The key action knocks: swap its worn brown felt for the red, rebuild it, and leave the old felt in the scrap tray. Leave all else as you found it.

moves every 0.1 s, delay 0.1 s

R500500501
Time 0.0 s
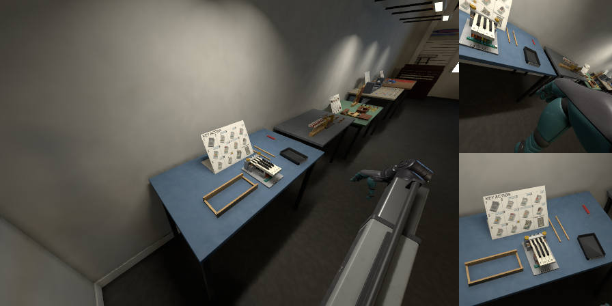C533 R658639382501600500503500600093t515490622i521603619m504605623r487605619l472601598e643596338

R500498501
R500493501e500492499
R499485501e500485500
R499478501e500478500
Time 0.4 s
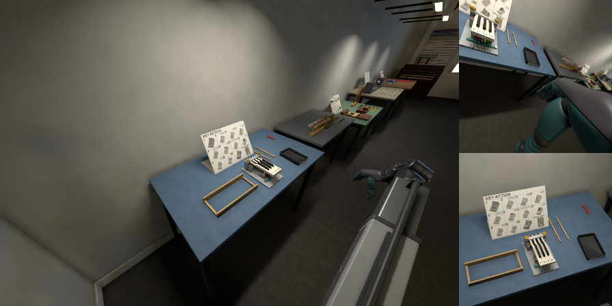C534 R661637384501600500502500600093t515490622i521603619m504605623r487605619l472601598e646594340

R499474501e500474500
R500472501e500472500
R500473501e500473500
R500475501e500475500
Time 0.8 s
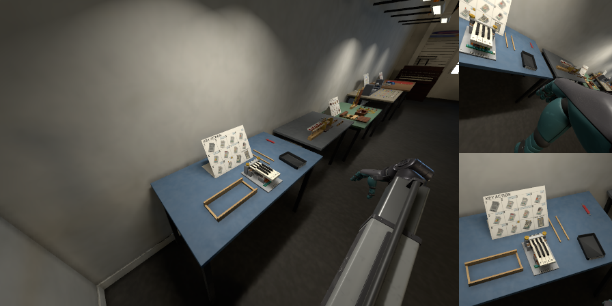C534 R659641381501600500502500600093t515490622i521603619m504605623r487605619l472601598e644598338

R500478501e500478500
R500481501e500480500
R499480501e500480500
R499478501e500478500
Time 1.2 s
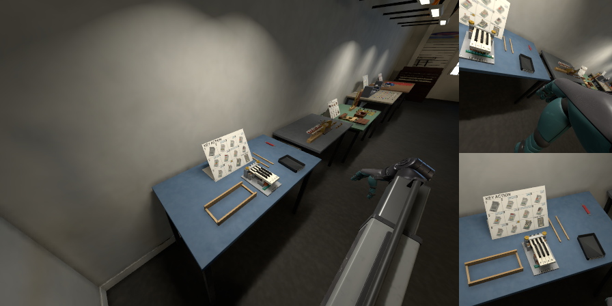C534 R659636384501600500502500600093t515490622i521603619m504605623r487605619l472601598e644593340

R500480501e500479500
R500485501e500484500
hold
hold
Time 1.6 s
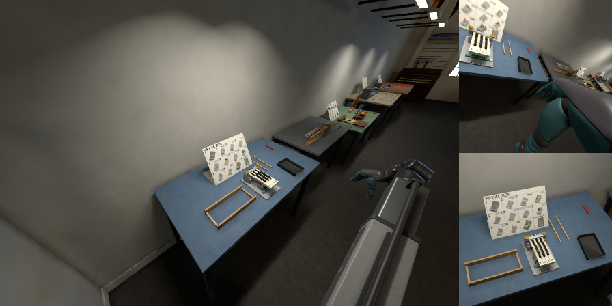C534 R661638384501600500502500600093t515490622i521603619m504605623r487605619l472601598e646595340

hold
hold
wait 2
B501498502
B503493505
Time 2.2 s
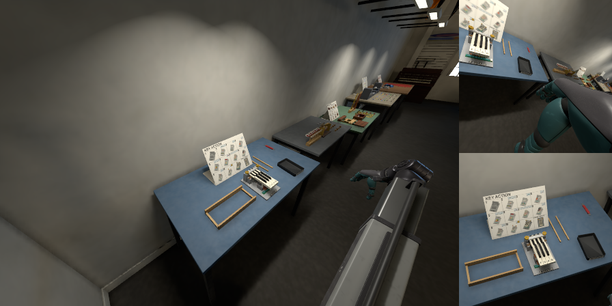C534 R661639384501600500502500600093t515490622i521603619m504605623r487605619l472601598e646595340

B506486510
B509479515
B513473519
B516467523
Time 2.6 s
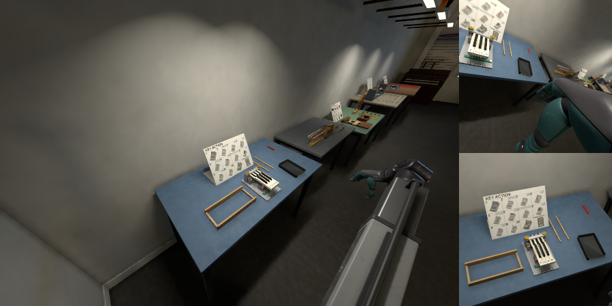C534 R657640386501600500501500600093t515490622i521603619m504605623r487605619l472601598e642597342

B518462528
R501500501 B520456532
B523452535
B526447539
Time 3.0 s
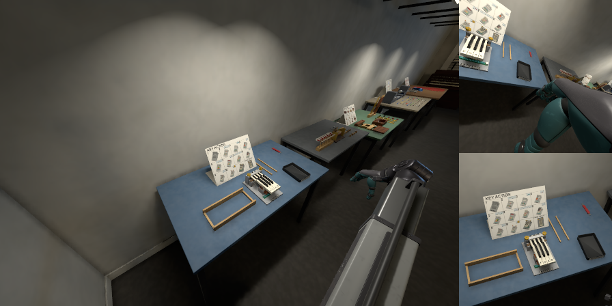C534 R663637385501600500502500600093t515490622i521603619m504605623r487605619l472601598e649593342

B528444542
B529441544
B530438546
B531435547
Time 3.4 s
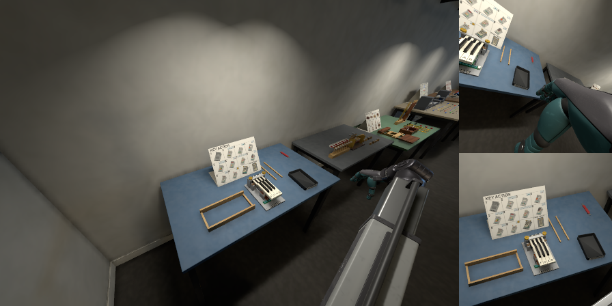C533 R661637385501600500502500600093t515490622i521603619m504605623r487605619l472601598e646593341

B533433548
B534432550
B533433550
B533434549
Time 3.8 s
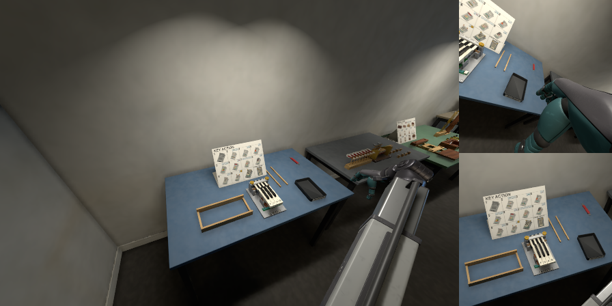C533 R665638389501600500501500600093t515490622i521603619m504605623r487605619l472601598e650594345

R498499500 B532434548
B532435548
B531437546
B529441544
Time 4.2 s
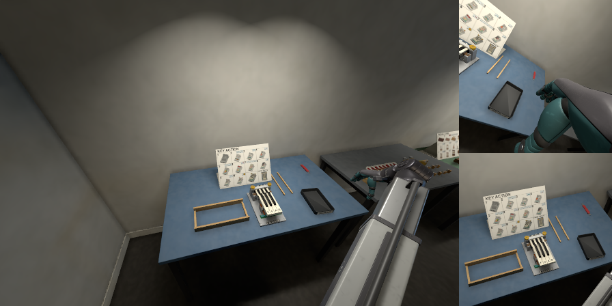C534 R662639388501600500500500600093t515490622i521603619m504605623r487605619l472601598e648595344

B527444542
B526448539
B523452534
B520456531
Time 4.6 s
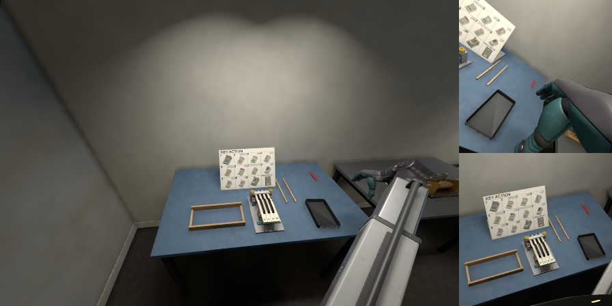C533 R659635384501600500502500600093t515490622i521603619m504605623r487605619l472601598e643592340

B518462528
B516468524
B512474519
B509480515
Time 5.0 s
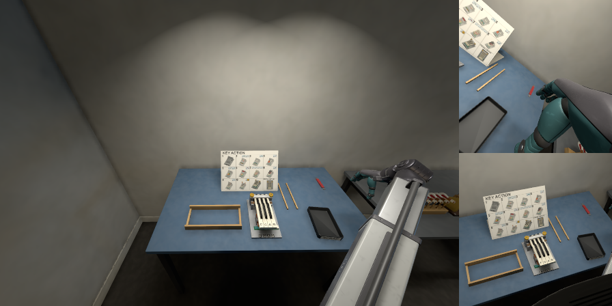C534 R659639384501600500501500600093t515490622i521603619m504605623r487605619l472601598e644595339

B506486510
B503493505
hold
hold
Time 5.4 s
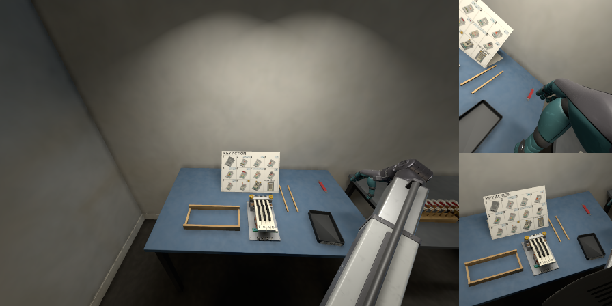C535 R662639385501600500503500600093t515490622i521603619m504605623r487605619l472601598e646595341

hold
hold
hold
Rr500498501
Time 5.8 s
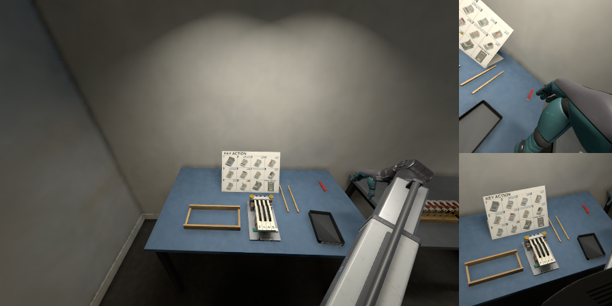C534 R662639385501600500503500600093t515490622i521603619m504605623r487605619l472601598e647595341

Ri501500500m501500500r500479503l500492504
Ri502500500m502500500r500454495l502470507
Rr503436471l507443493
Rr504450461l510442472
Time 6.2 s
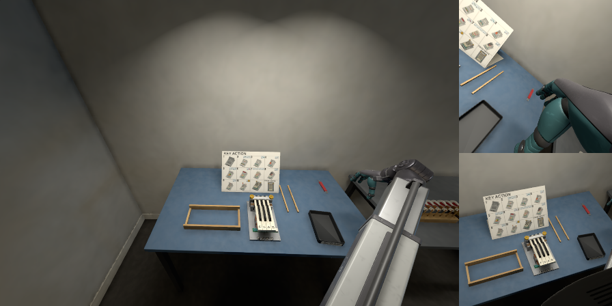C534 R662639384501600500503500600093t515490622i522603619m505605623r487584623l472591603e646595341

Ri501500500
Rr501492485l505486477
Rr500498496
R498501502t500502500i500499501m500498500r500497493l501499495
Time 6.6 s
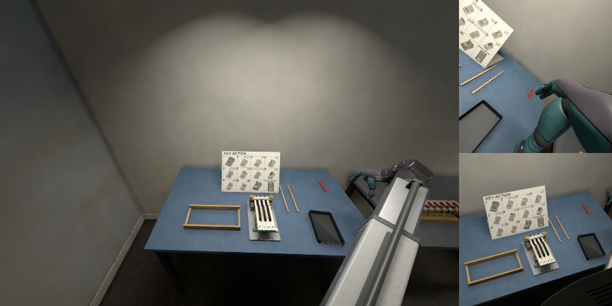C534 R662639384501600500503500600093t515490622i524603619m506605623r491534585l481534576e646595341

R491503504500502500500t500506500i500495502m500494500
R481506507500504500500t500509500i500492502m500491500
R469509510499507500500t500510500i500490503m500490500
R460512513499509500500t500511500i500491502m500489500r500500499
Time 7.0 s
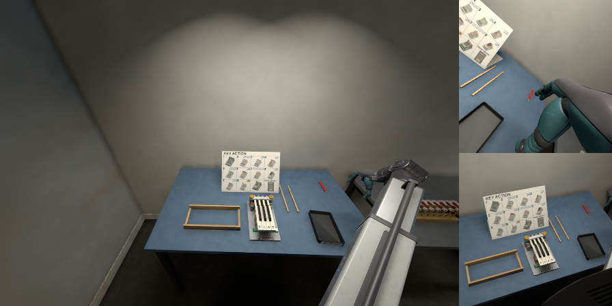C534 R658640386501600500506500600089t515496622i524599621m506600623r491531579l482533571e642596341

R454515515499511500500t500511500i500493502m500489500
R450516517499512500500t500511500i500492501m501489500
R450516517499512501500t500509500i500491500m501489500
R450516517500511501500t500506500i500489500m500489500
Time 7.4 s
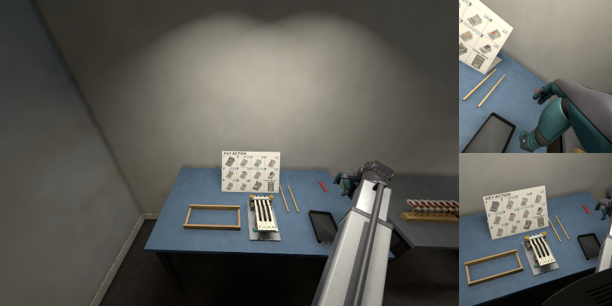C534 R640646392500600499521501598064t515509622i524588623m506586623r491531579l482532571e622601346

R450517517500511501500t500505500i500490500m500495500
R450516517499511500500t500505500i500495500m500495500
R450516516499512500500t500506500i500495500m500496500
R450516516499512501500t500497500i500498500m500498500
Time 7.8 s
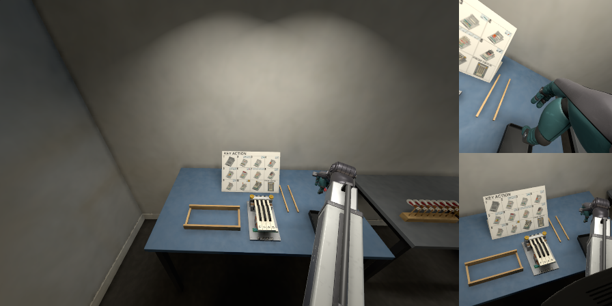C534 R619653398499600498537502593045t515516622i524576623m506577623r491531579l482532571e601607351

R450517517500511501500t501510497i499490499m500492498r500499497l501500498
R451516517500511501500t500498500i500499500m500499500r500500499l501500500
R451516516499512501500t500502500l500500501
R451516516499512501500t499501500i500501500m500501500
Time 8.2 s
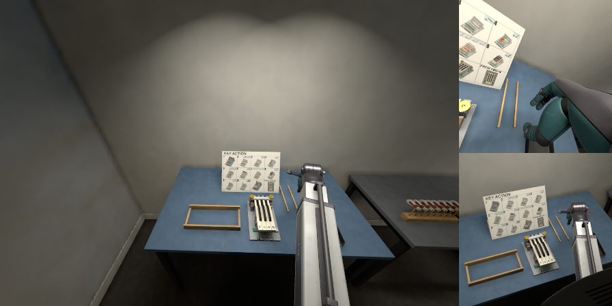C534 R598660405498600498553503585033t516522621i523570623m506570622r491531578l482532569e580613357

R450517517500511501500t501519495i499491498m499491497r500499497l500500499
R452516516500511501500t500501500i500501500m500501500r500500499l500500501
R458514514499510501500t500497501
R465512512499508501500i501506501
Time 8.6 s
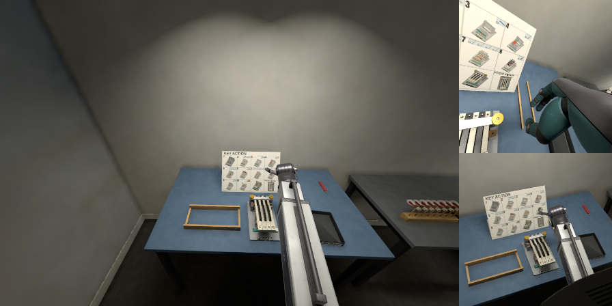C534 R577667412497600498566504575022t516530619i523567622m506567621r491531578l482532569e560618365

R476508508500506501500
R486504505
R494502502500501500500
hold
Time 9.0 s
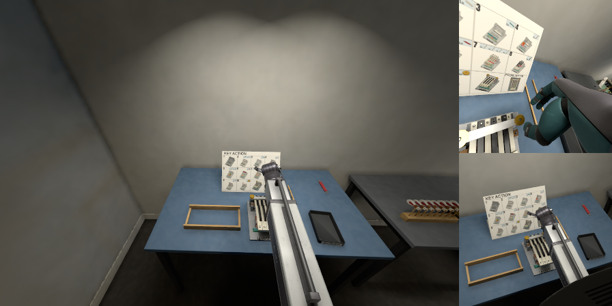C534 R566670415496600498573504568036t515522622i524573623m506573623r491532578l482532571e550621370

hold
hold
R501500501
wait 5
R501501501
hold
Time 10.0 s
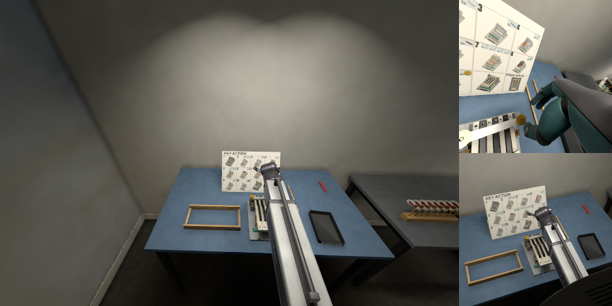C534 R565670415496600498573504568036t515522622i524573623m506573623r491532578l482532571e549621370

R501500501
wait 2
R501502501500508500500
R502505501499517501500
R502508501499528501500
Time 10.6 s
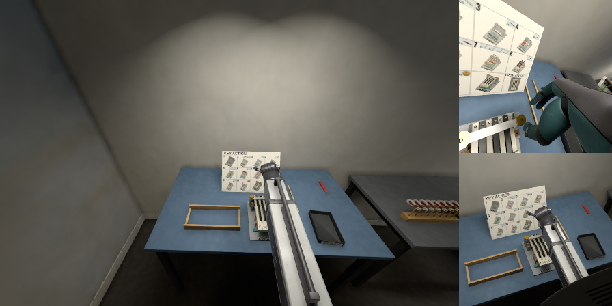C534 R566671415496600498576504565036t515522622i524573623m506573623r491532578l482532571e549621371

R503510500499536500500
R504512500499543500500
R504512501499546500500
R504512501499547500500
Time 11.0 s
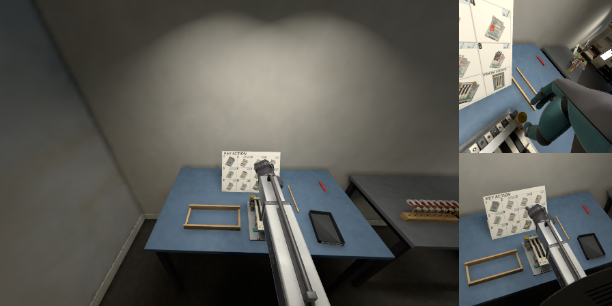C534 R566675415494600500597506522036t515522622i524573623m506573623r491532578l482532571e544624381

R503512501499547500500
R504513500499547501500
R504513500499546501500
R504511500499542501500
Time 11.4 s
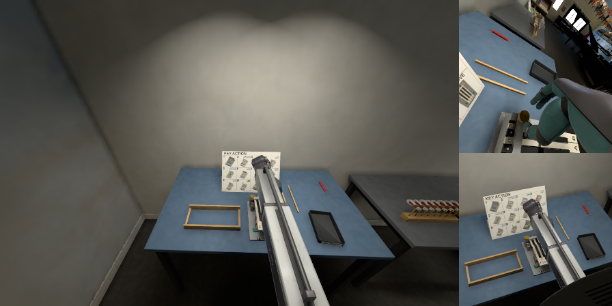C534 R568680415494600505589507455036t515522622i524573623m506573623r491532578l482532571e545628397

R503509500499536501500
R502509500499524501500
R501509501499513501500
R501505501500505501500
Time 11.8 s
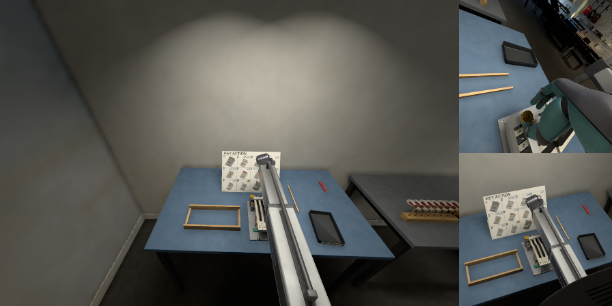C535 R569684415496600507556508418036t515522622i524573623m506573623r491532578l482532571e551632408

hold
R501500500
R501500500500500500500
hold
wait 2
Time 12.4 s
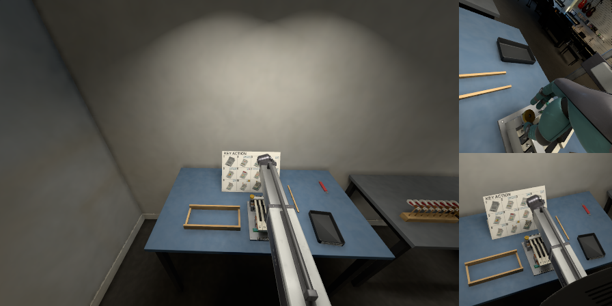C534 R569685415496600507552508415036t515522622i524573623m506573623r491532578l482532571e552633409

R500504500500502500500
R499507500500504500500
R500510500
R501510500
hold
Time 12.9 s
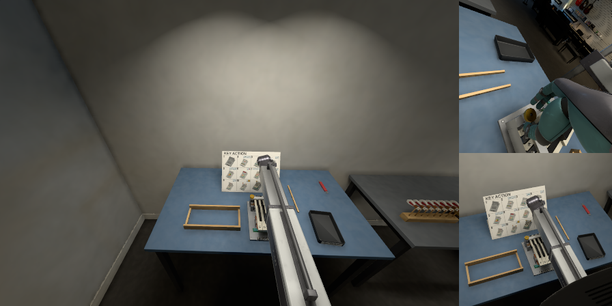C534 R568688415497600507549508413036t515522622i524573623m506573623r491532578l482532571e553635409

R500502501
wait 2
Rt500502500i500499500m500499500
R501500500t500505500i500495500m500495500
hold
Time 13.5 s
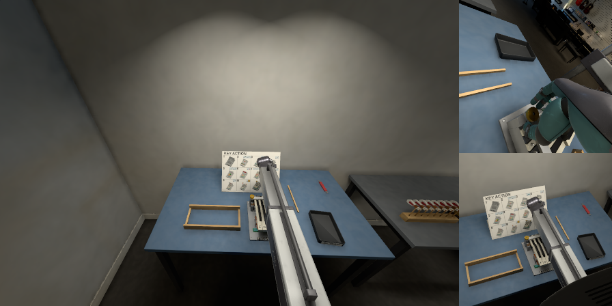C534 R568690415496600507549508413036t515522622i524573623m506573623r491532578l482532571e553637409

Rt500504500i500495500m500495500
Rt500504500i500495500m500495500
Ri500495500m500495500
Rt500504500i500495500m499500500
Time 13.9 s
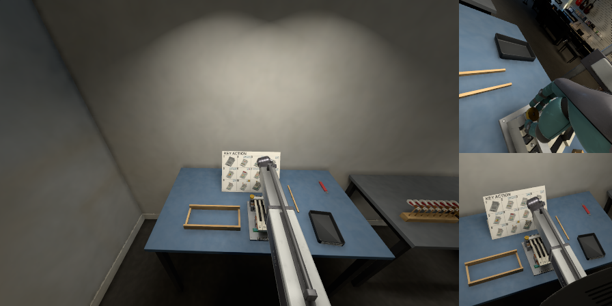C534 R568690415496600507549508413025t515527622i524567623m506567623r491532578l482532571e553637409

Rt500499500i500495499m500501500
Rt500504499i499498500m500496499l501500500
Rt501512496i499494499m500492498r500499496l501500497
R500500500500499500500t501513496l502499496
R500500501500490500500t501514495i499492498m500492497r500499496
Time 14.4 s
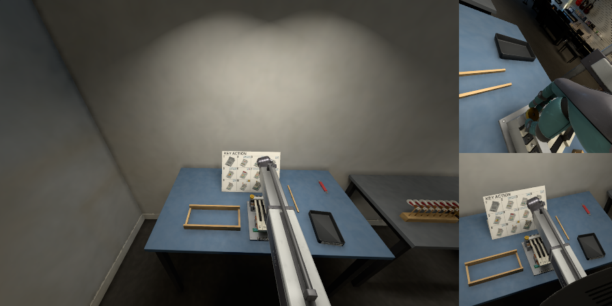C534 R568690415496600507549508413021t515529622i524564623m506566623r491531578l482532570e553637409

R500500501500478500500t501515495m500492497r500499496l502500496
R501500501500464500500t501515495i498492498m500491497r500499496l502500496
R501500501500453500500t501517494i498491498m499490496r500499496
R500500501500448500500t501520493i498490498m499489496r500499496l501499496
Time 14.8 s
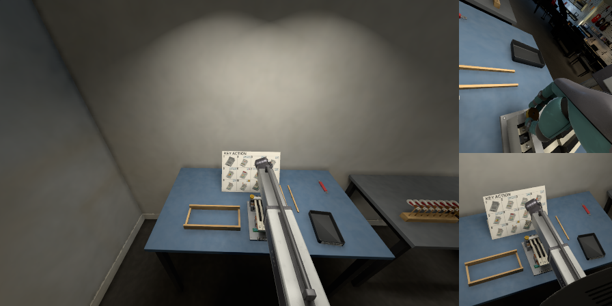C534 R568690415494600506572508431019t516530621i524563623m507565623r491530573l483531564e549637404

R500500501500447500500t501521492i499489497r500499496l500499496
R500500501501446500500r500499496
R501500500501447501500r500499496l500500498
R501500500501447501500r500500496l500501498
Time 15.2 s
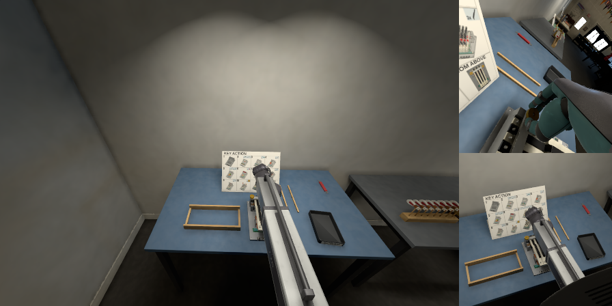C534 R568690416492600499600508500018t516530622i524562623m506564623r492529569l483530559e545636388

R500500501501447500500
R500500500501447500500i498491498r500500496
R501500500501447501500
R501499500501447501500
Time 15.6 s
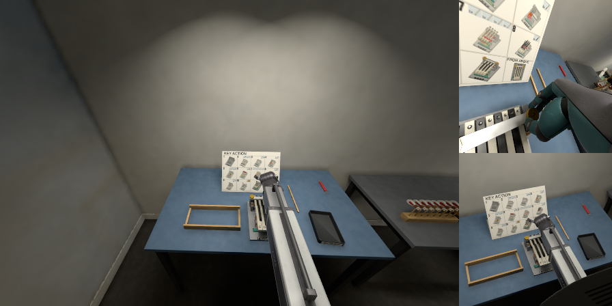C534 R568690416495600493571508570018t517530622i524562623m506564623r492529566l483531557e552636372

R501500500501447501500
R501500500501447501500
R501499501501447501500t499521492i498490497
R501499501500447502500
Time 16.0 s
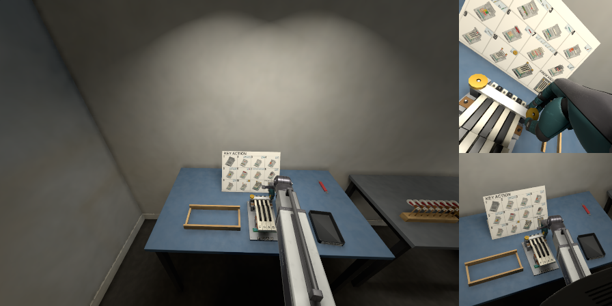C534 R568690415501600491503509600018t517530622i524562623m506564623r492528565l483531557e566636368

R501499501500448502500
R501499501500447502500
R501499501500447501500
R501499502500447501500
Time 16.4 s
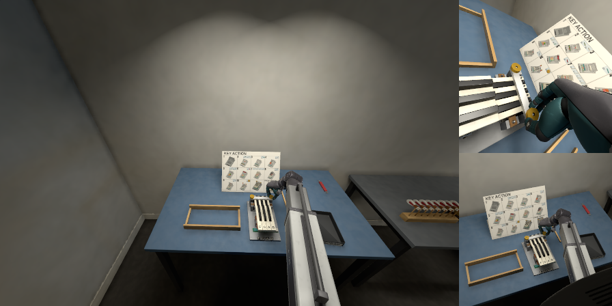C534 R568690415506600494434509574018t517530622i523562623m506564623r492528565l483531557e580636376

R501499502500447501500
R501499502499446501500t498521492
R501499501499446501500
R501499501499447501500
